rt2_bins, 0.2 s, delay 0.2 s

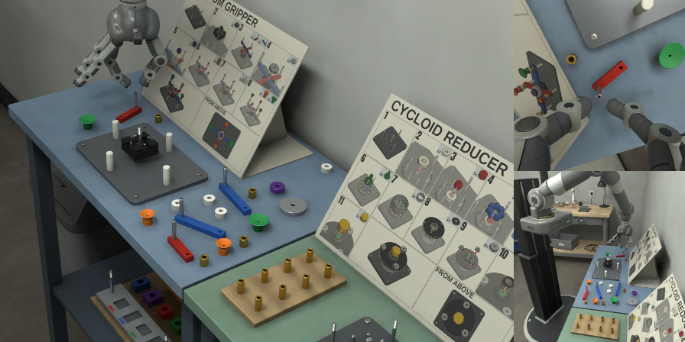R 457 367 90, 0 0 -100, -100 10 0, 17, tips 0 -21 176, 30 123 159, 0 19 178, -30 120 161. Camera 224 -1316 962, 25 80 -55, 96 -27 5

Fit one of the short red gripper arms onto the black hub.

0 127 127 117 128 128 128 227 128 128 128 128 128 128 128 128 128 128 131 126
